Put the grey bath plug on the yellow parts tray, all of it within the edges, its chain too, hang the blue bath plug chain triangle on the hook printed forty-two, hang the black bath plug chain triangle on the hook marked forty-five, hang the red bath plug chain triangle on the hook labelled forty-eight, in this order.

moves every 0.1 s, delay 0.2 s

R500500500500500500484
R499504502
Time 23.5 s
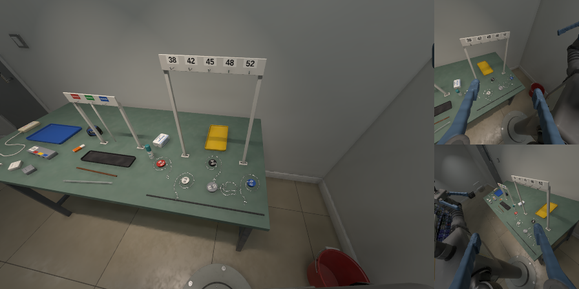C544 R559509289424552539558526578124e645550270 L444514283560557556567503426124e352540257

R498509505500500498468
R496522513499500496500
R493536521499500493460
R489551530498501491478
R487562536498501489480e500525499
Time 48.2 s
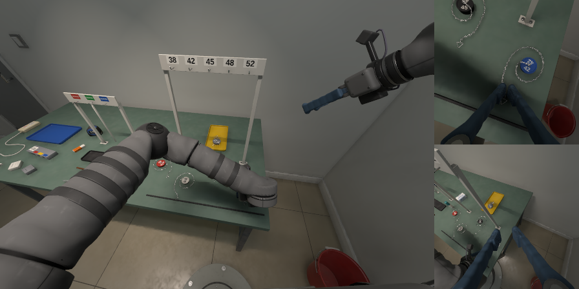C544 R574560354471576558589500546027e646535257 L531658327499592539600500503000e457567321

hold
hold
hold
hold
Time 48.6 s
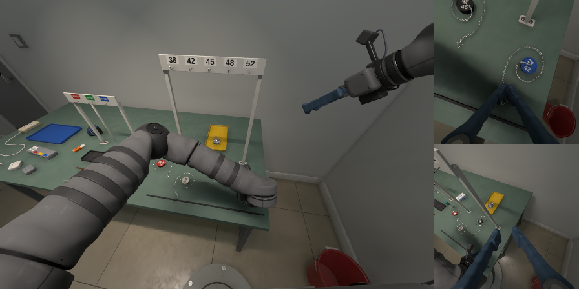C544 R574560354471576558589500546027e646535257 L531658327499592539600500503000e457567321

hold
hold
hold
hold
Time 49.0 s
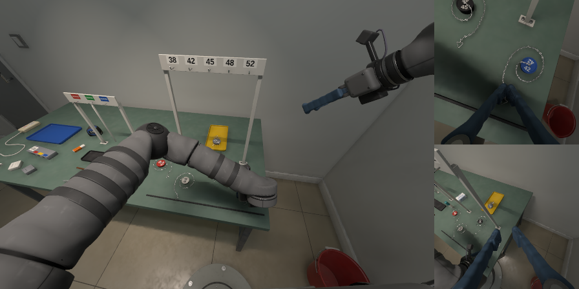C544 R574560354471576558589500546027e646535257 L531658327499592539600500503000e457567321

hold
hold
hold
hold
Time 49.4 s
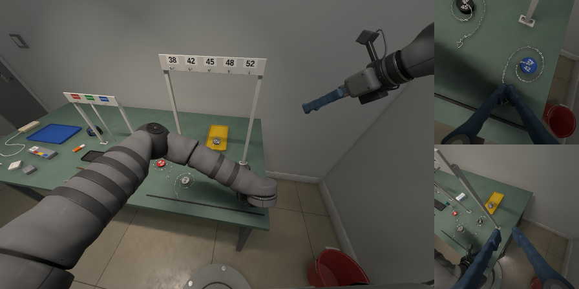C544 R574560354471576558589500546027e646535257 L531658327499592539600500503000e457567321

hold
hold
hold
hold
hold
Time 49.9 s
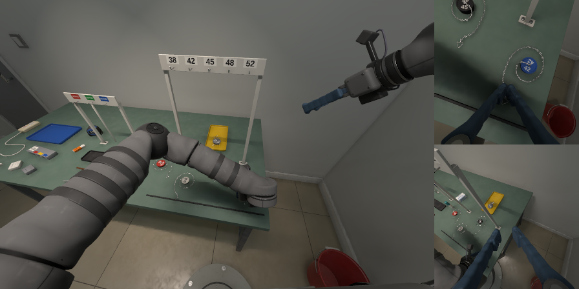C544 R574560354471576558589500546027e646535257 L531658327499592539600500503000e457567321

hold
hold
hold
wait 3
L501500500
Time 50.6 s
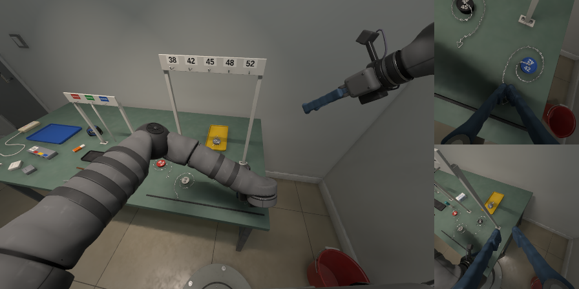C544 R574560354471576558589500546027e646535257 L531658327499592539600500503000e457567321

L500497500
L500491500
L500484500
L501474502501501500500
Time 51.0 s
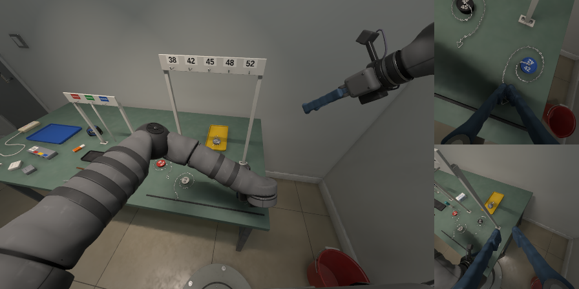C544 R574560354471576558589500546027e646535257 L531658327499592539600500503000e457567321

L502465503502502500500
L504452507505504500500
L505442510507506499500
L507433513509508499500
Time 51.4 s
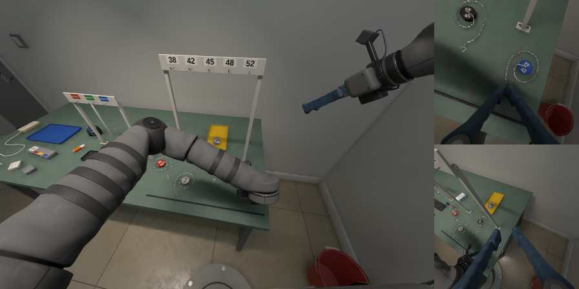C544 R574560354471576558589500546027e646535257 L532651328500592540600499502000e456562322

L508427515510509498500
L509424516511510498500
L510422516512510498500
L510422516512510499500
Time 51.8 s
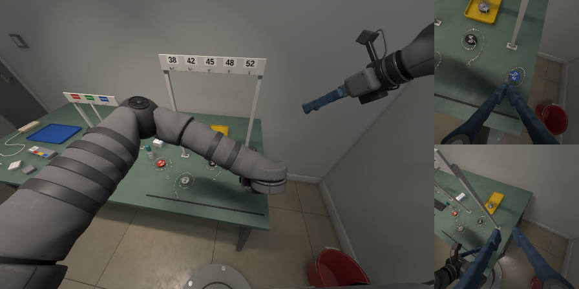C544 R574560354471576557589500546027e646535257 L534631331505588548600498494000e454547322

L510422517512510499500
L510422516512510498500
L510421517512510498500
L510421516512510498500
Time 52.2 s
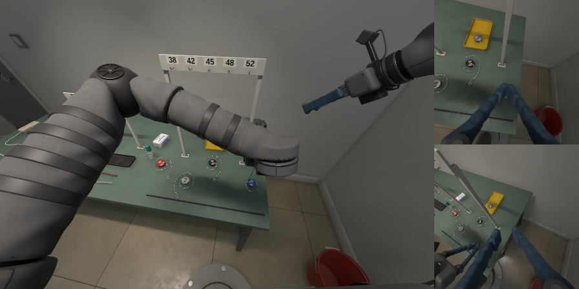C544 R574560354471576557589500546027e646535257 L537606337512581558598497483000e451531320

L510422516511510498500
L509426515511509498500
L508433513510508498500
L507445510508506498500
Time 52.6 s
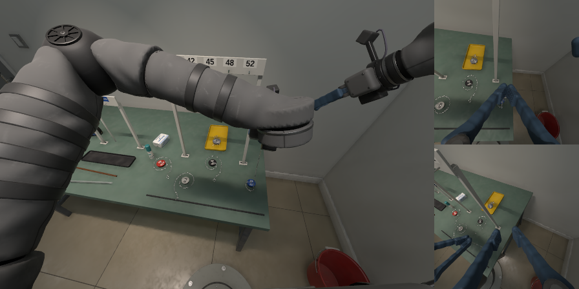C544 R574560354471576558589500546027e646535257 L540580342521572566596498471000e446518316

L505457507505504499500
L501469505
L497477504502501500500
L492480504
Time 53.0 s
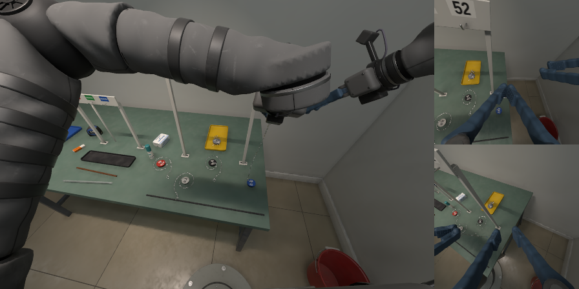C544 R574560354471576558589500546027e646535257 L542560346528565571593499464000e442510312

L487481505
L480480508501500499500
L474479511502500499500
L468477513
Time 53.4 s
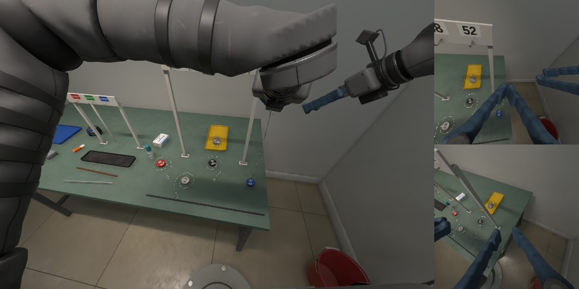C544 R574560354471576558589500546027e646535257 L541553347528564571593500463000e439507310

R499500500 L463476515502500499500
R494498499 L457475518502500499500
R486495498501500501500 L451475521502500499500
R471490496503499502500 L448476522502500499500
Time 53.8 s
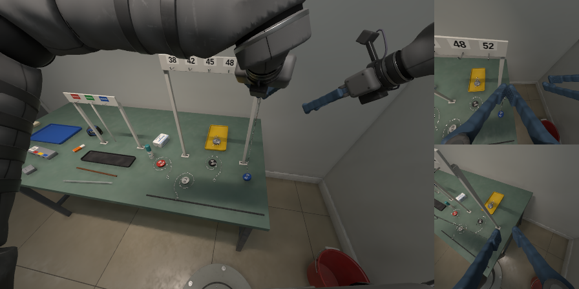C544 R574560354471576558589500546027e646535257 L531546351529562572593500463000e429506309

R456485493504498503500 L446478522502500499500
R440479491506496503500 L446481522503500499500
R430476488506495504500e482465522 L446484522
R424474487507494504500e477461525 L450487521503499500500
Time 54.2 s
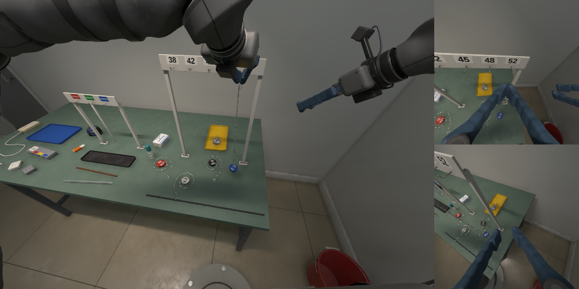C544 R567557353469574559589500546027e645532259 L515538358530560574593499463000e412507306

R423473487507494505500e473459526 L454489519
R422474487506493504500e468459528 L460491516502500500500
R423475487506493504500e465460528 L465493514502500499500
R427476487505493504500e464463527 L472494512
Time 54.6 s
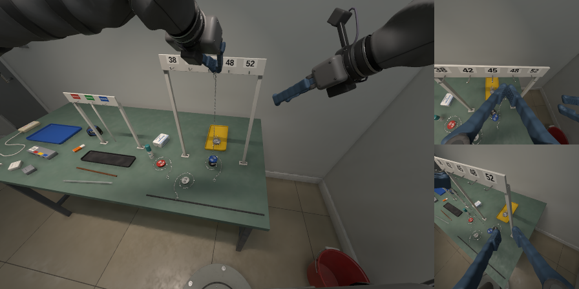C544 R543549349463569563586500551027e638520267 L499533365530558576593500463000e398511301

R435479488504493504500e465469523 L478495509
R451483491 L484496507501500500500
R466489494502496502500 L489497505
R481493497
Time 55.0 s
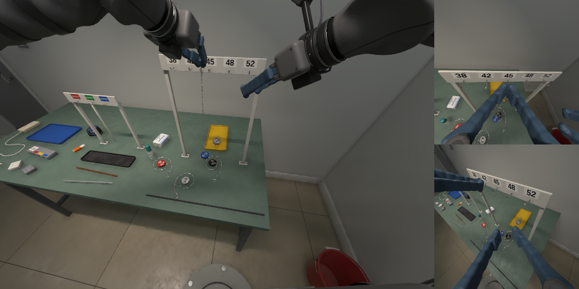C544 R519541345456564564582500557027e626507276 L489531369531556577593500463000e390514298

hold
R498499500500499501500
hold
R500500500
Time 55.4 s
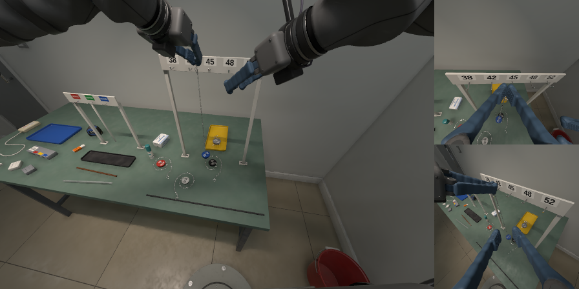C544 R510539344453562563580500560027e621502279 L486530370531556577593500463000e388515297

hold
hold
hold
hold
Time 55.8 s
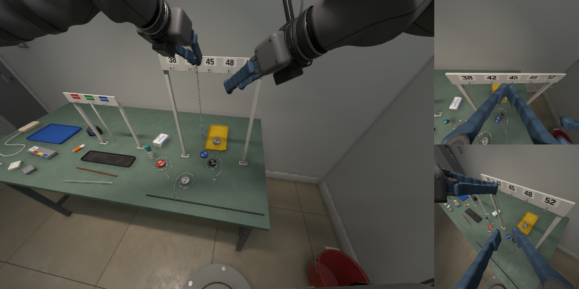C544 R510539344453562563580501560027e621503279 L486530370531556577593500463000e388515297

hold
hold
hold
hold
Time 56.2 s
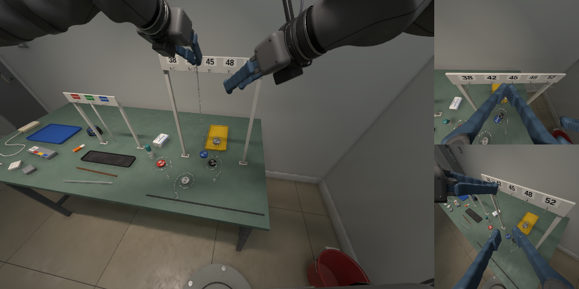C544 R510538344452562563580501560027e621503279 L486530370531556577593500463000e388515297

hold
hold
hold
hold
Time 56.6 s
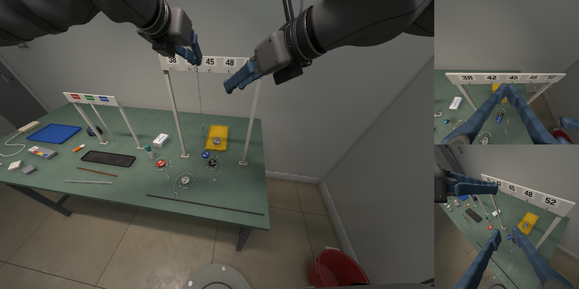C544 R510538344453562563580501560027e621503279 L486530370531556577593500463000e388515297

hold
hold
hold
hold
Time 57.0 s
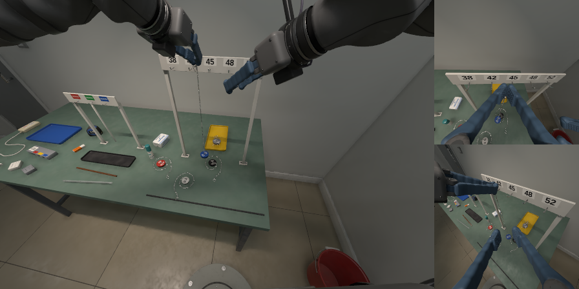C544 R510538344453562563580501560027e621503279 L486530370531556577593500463000e388515297

hold
hold
hold
hold
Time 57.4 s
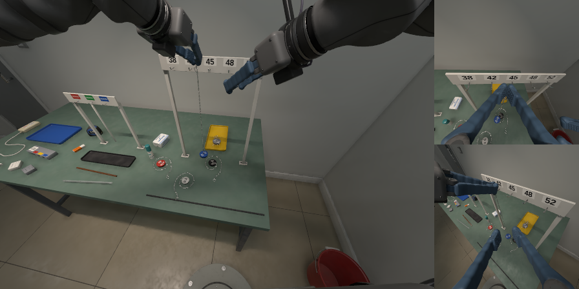C544 R510538344453562563580501560027e621503279 L486530370531556577593500463000e388515297

hold
hold
hold
hold
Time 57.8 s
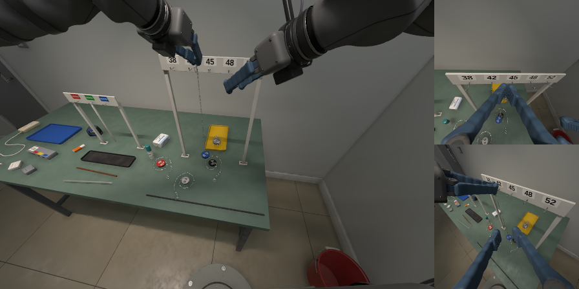C544 R510538344453562563580501560027e621503279 L486530370531556577593500463000e388515297

hold
hold
hold
hold
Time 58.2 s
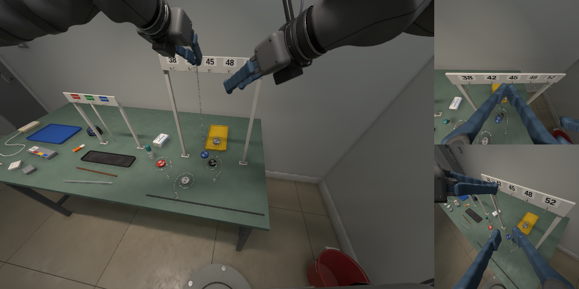C544 R510538344453562563580501560027e621503279 L486530370531556577593500463000e388515297

hold
hold
hold
hold
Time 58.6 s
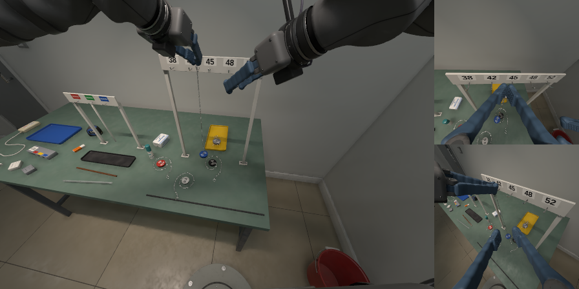C544 R510538344453562563580501560027e621503279 L486530370531556577593500463000e388515297

hold
hold
hold
hold
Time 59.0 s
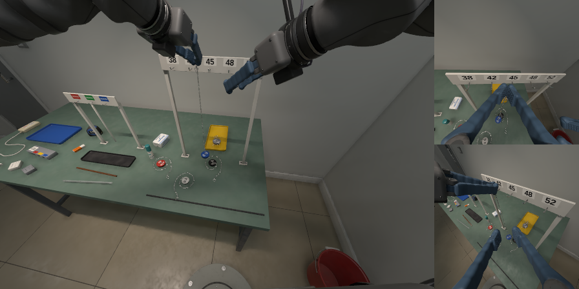C544 R510538344453562563580501560027e621503279 L486530370531556577593500463000e388515297

hold
hold
hold
hold
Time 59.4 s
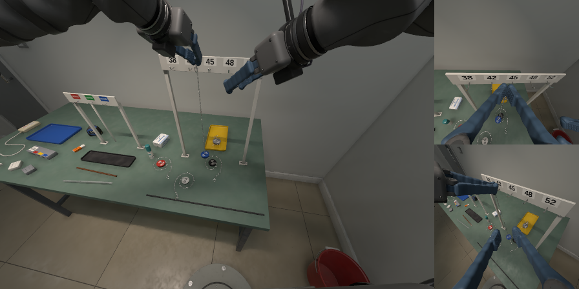C544 R510538344453562563580501560027e621503279 L486530370531556577593500463000e388515297

hold
hold
hold
hold
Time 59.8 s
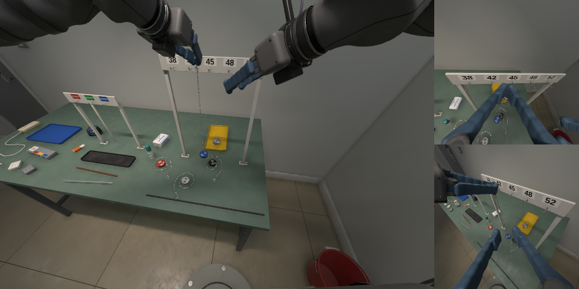C544 R510538344453562563580501560027e621503279 L486530370531556577593500463000e388515297

hold
hold
hold
hold
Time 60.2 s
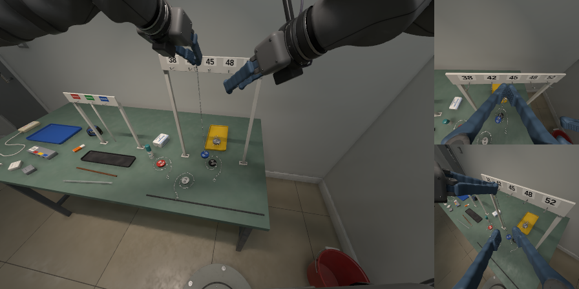C544 R510538344453562563580501560027e621503279 L486530370531556577593500463000e388515297

hold
hold
hold
hold
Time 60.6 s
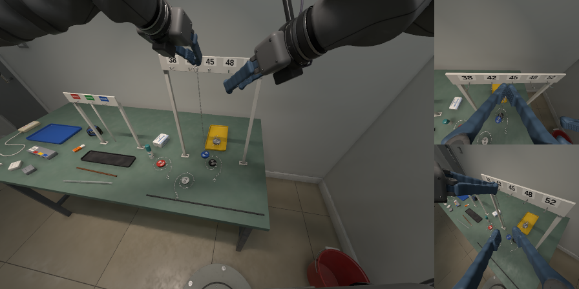C544 R510538344453562563580501560027e621503279 L486530370531556577593500463000e388515297

hold
hold
hold
hold
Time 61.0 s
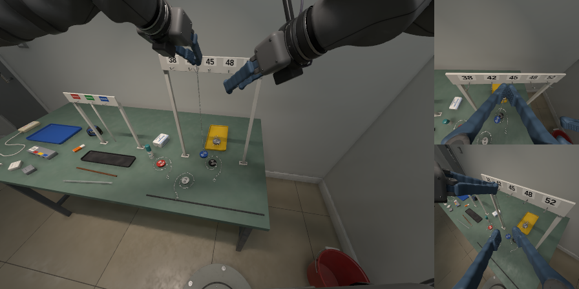C544 R510538344453562563580501560027e621503279 L486530370531556577593500463000e388515297

hold
hold
hold
hold
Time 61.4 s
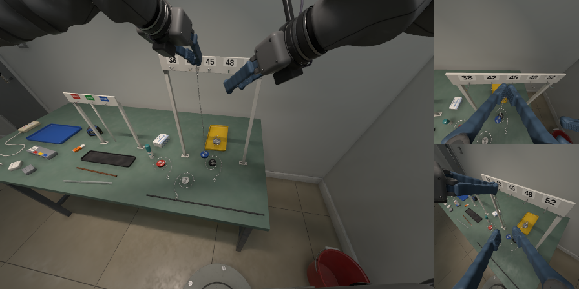C544 R510538344453562563580501560027e621503279 L486530370531556577593500463000e388515297

hold
hold
hold
hold
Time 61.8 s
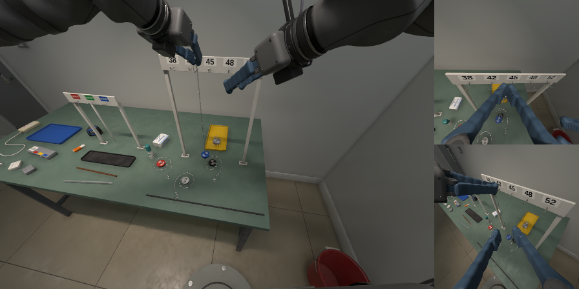C544 R510538344453562563580501560027e621503279 L486530370531556577593500463000e388515297

hold
hold
hold
hold
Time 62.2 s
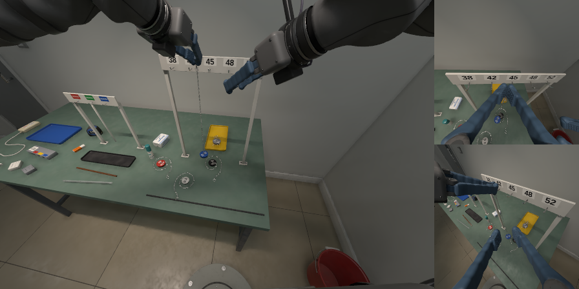C544 R510538344453562563580501560027e621503279 L486530370531556577593500463000e388515297

hold
hold
hold
hold
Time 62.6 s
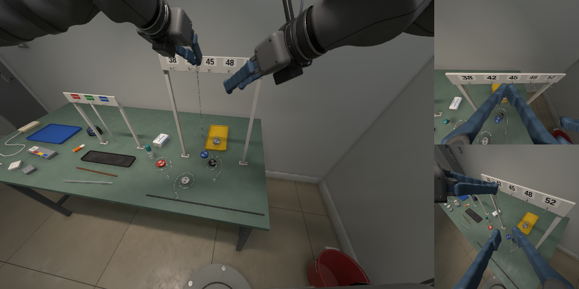C544 R510538344453562563580501560027e621503279 L486530370531556577593500463000e388515297

hold
hold
hold
hold
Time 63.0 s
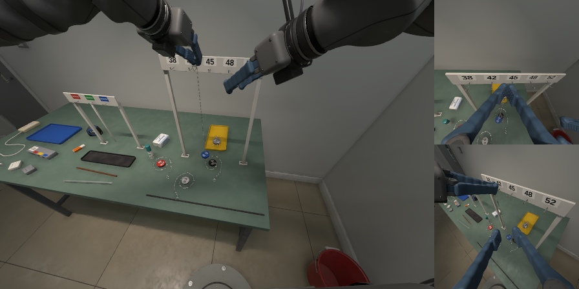C544 R510538344453562563580501560027e621503279 L486530370531556577593500463000e388515297

hold
hold
hold
hold
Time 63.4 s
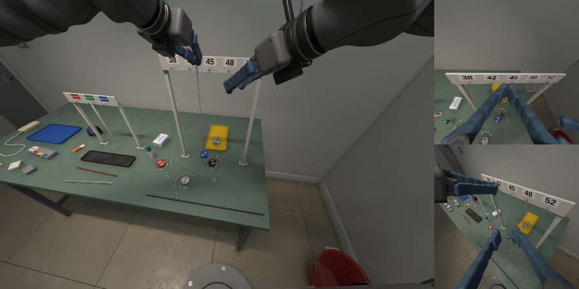C544 R510538344453562563580501560027e621503279 L486530370531556577593500463000e388515297

hold
hold
hold
hold
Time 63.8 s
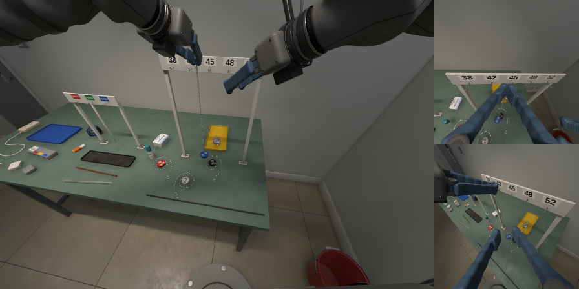C544 R510538344453562563580501560027e621503279 L486530370531556577593500463000e388515297

hold
hold
hold
hold
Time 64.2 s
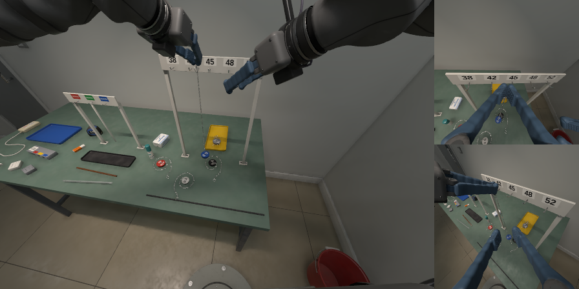C544 R510538344453562563580501560027e621503279 L486530370531556577593500463000e388515297

hold
hold
hold
hold
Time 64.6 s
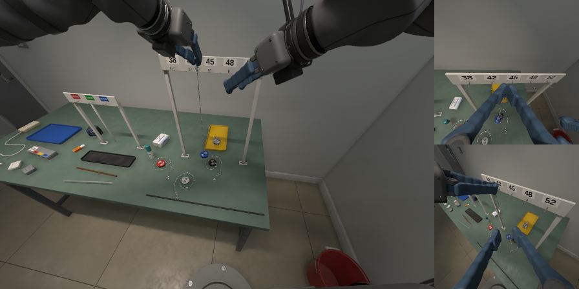C544 R510538344453562563580501560027e621503279 L486530370531556577593500463000e388515297

hold
hold
hold
hold
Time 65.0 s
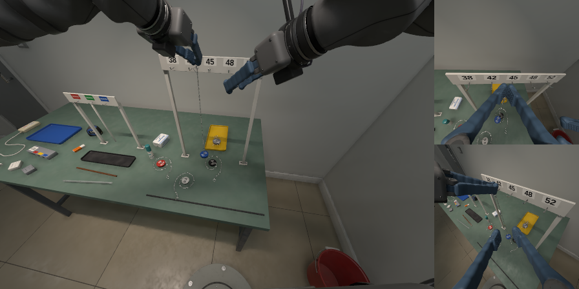C544 R510538344453562563580501560027e621503279 L486530370531556577593500463000e388515297

hold
hold
hold
hold
